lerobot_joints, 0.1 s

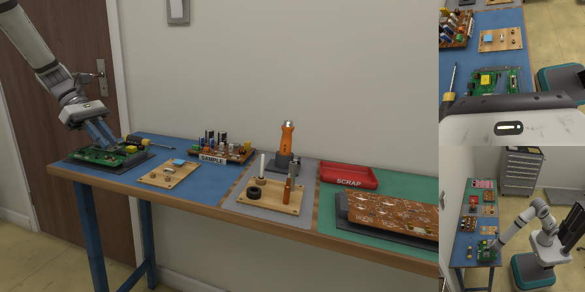R joints -18 32 107 -44 69 -39, 536 0 76, -7 -70 -71, -99 11 -1, 20. Torso joints 402. Base. Camera 11 -457 294, 91 26 -33, 28 -96 2
{"j1.pos": -17.6, "j2.pos": 32.4, "j3.pos": 106.9, "j4.pos": -43.9, "j5.pos": 69.2, "j6.pos": -39.3, "grip.pos": 18, "t1.pos": 402.1, "forward.pos": 0.0, "left.pos": 0.0, "turn_left.pos": 0.0}

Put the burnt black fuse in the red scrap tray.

{"j1.pos": -17.8, "j2.pos": 34.2, "j3.pos": 107.4, "j4.pos": -44.4, "j5.pos": 67.5, "j6.pos": -37.5, "grip.pos": 18, "t1.pos": 402.1, "forward.pos": 0.2, "left.pos": 0.0, "turn_left.pos": 0.0}
